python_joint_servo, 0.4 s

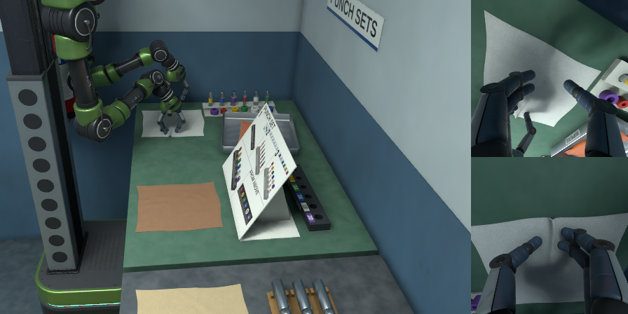R joints -56 0 105 -32 -80 -127, 362 96 838, 0 0 -100, -100 -3 0, 26, tips 0 -20 145, 12 26 147, -12 20 147. L joints 5 -19 134 -10 -77 -165, 380 268 902, -2 -1 -100, 93 37 -2, 45, tips 0 31 146, 12 -30 147, -12 -31 146. Torso joints 644. Base. Camera 408 -1689 1798, 11 85 -52, 99 -10 4
right.servo_j([-0.976, 0.000, 1.826, -0.554, -1.401, -2.219])
right.gripper.move(0.026)
right.move_thumb(0.000, -0.020, 0.145)
right.move_index(0.012, 0.026, 0.147)
right.move_middle(-0.012, 0.020, 0.147)
left.servo_j([0.095, -0.339, 2.337, -0.180, -1.339, -2.878])
left.gripper.move(0.045)
left.move_thumb(0.000, 0.031, 0.146)
left.move_index(0.012, -0.030, 0.147)
left.move_middle(-0.012, -0.031, 0.146)
torso.move(0.644)
base.move(0.000, 0.000, 0.000)

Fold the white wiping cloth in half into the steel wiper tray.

right.servo_j([-0.977, -0.001, 1.819, -0.560, -1.394, -2.213])
right.gripper.move(0.019)
right.move_thumb(0.000, -0.015, 0.145)
right.move_index(0.012, 0.024, 0.146)
right.move_middle(-0.012, 0.017, 0.146)
left.servo_j([0.095, -0.338, 2.337, -0.180, -1.341, -2.878])
left.move_middle(-0.012, -0.031, 0.147)
